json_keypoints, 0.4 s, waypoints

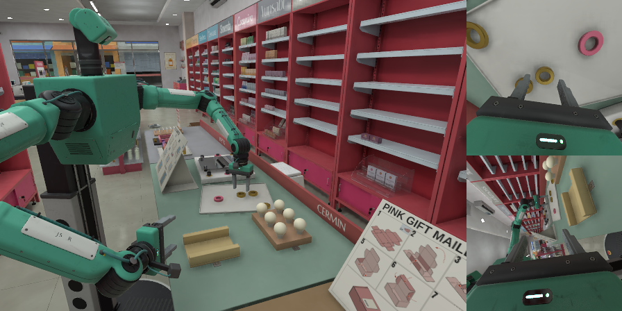R 413 -351 183, 22 96 -16, 0 -16 -99, 74. L 571 254 51, 0 0 -100, -93 38 0, 59. Base. Camera 646 -1005 618, -8 95 -30, 100 8 -2
{"right": {"points": [386.7, -466.4, 201.7, 412.5, -343.1, 229.1, 412.9, -358.6, 136.2]}, "left": {"points": [570.9, 253.9, 170.6, 534.2, 268.9, 50.7, 606.9, 239.0, 50.5]}, "base": [0.0, 0.0, 0.000]}

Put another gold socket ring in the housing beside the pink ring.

{"right": {"points": [386.6, -466.2, 201.5, 412.3, -342.9, 229.0, 412.7, -358.2, 136.0]}, "left": {"points": [568.9, 254.9, 138.6, 532.5, 269.8, 18.6, 605.3, 240.0, 18.7]}, "base": [-0.1, 0.1, 0.000]}
